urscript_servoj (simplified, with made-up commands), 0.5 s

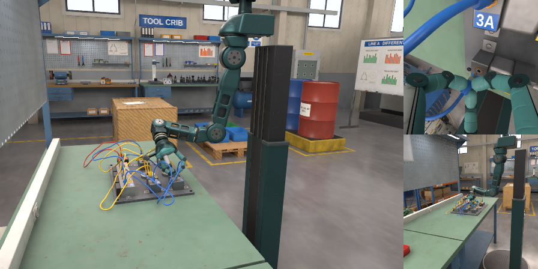R joints 10 5 97 64 -107 129, 342 98 930, -37 40 -84, -39 -89 -25, 9, tips 0 -15 135, 9 5 136, -12 7 136. Torso joints 787. Base. Camera 569 1319 1414, -25 -94 -24, -97 26 2
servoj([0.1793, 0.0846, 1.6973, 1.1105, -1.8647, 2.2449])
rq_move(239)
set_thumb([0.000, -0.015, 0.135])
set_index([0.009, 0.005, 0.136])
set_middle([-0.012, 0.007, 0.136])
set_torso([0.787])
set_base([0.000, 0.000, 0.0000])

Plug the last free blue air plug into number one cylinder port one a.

servoj([0.1794, 0.0899, 1.6493, 1.0928, -1.8471, 2.2070])
rq_move(255)
set_thumb([0.000, -0.007, 0.129])
set_index([0.009, 0.003, 0.136])
set_middle([-0.002, -0.003, 0.126])
set_base([0.000, 0.000, 0.0002])
